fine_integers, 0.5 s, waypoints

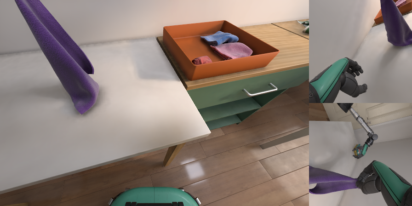R 507 233 1071, 58 29 -76, -31 94 11, 0, tips 16 40 124, 16 57 126, 4 52 126, -13 48 122, -27 50 109. L 475 522 940, 8 -4 -100, -91 41 -9, 34, tips 15 -23 125, 21 -71 126, 4 -71 125, -13 -72 122, -27 -74 109. Base. Head 0 32. Camera 245 0 1086, 59 0 -80, 0 -100 0
50719,23283,107080,-3430,24358,2812,0,1603,4014,12403,1617,5699,12558,425,5231,12621,-1252,4803,12207,-2701,5024,10945,47489,52218,94049,-16741,26026,-1260,3370,1477,-2251,12450,2105,-7140,12559,388,-7100,12490,-1260,-7236,12204,-2749,-7430,10945,0,0,0,-14,5590

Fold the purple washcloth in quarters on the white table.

52416,19044,101841,-3105,25537,2179,0,1937,7399,10584,1967,3705,11688,500,4142,12028,-1251,4808,12206,-2703,5028,10945,47886,50477,93803,-16494,26331,-962,3413,1484,-2226,12453,2100,-7147,12585,390,-7107,12487,-1263,-7248,12207,-2743,-7455,10946,-1,2,-5,-7,5588
